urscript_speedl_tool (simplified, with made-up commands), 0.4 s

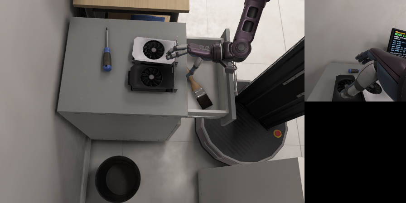R 129 760 361, -66 66 -36, -74 -50 44, 81, tips 13 -10 103, 17 89 104, 3 90 105, -11 90 102, -23 86 87. Camera 1636, 5 95 29, 100 -5 0

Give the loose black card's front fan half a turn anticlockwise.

halt
